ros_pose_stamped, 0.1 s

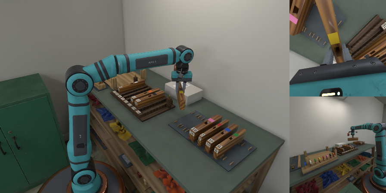R 680 -120 1060, 0 -1 -100, -83 56 -1, 26. Base. Camera -12 -847 1610, 45 73 -51, 85 -53 -1
pose: {position: {x: 0.6803, y: -0.1197, z: 1.0597}, orientation: {x: -0.470, y: 0.882, z: -0.004, w: 0.001}}
gripper: {position: 0.0263}
base: {forward: 0.0000, left: 0.0000, turn_left: 0.000}

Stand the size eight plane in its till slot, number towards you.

pose: {position: {x: 0.6671, y: -0.0603, z: 1.0635}, orientation: {x: -0.623, y: 0.782, z: -0.004, w: 0.001}}
gripper: {position: 0.0000}
base: {forward: -0.0002, left: 0.0002, turn_left: 0.000}
